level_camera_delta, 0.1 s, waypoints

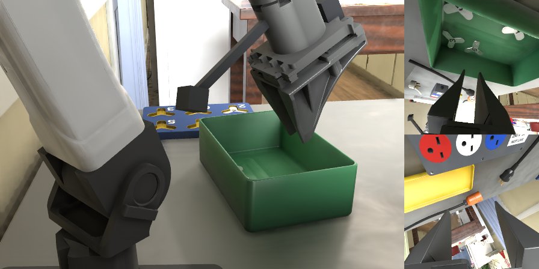R 564 152 569, -43 75 50, -90 -31 -30, 75. L 101 189 474, 45 87 19, -40 0 92, 23. Camera 267, -1 38 93, 100 1 0

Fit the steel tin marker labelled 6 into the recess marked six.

L502500502501499499500
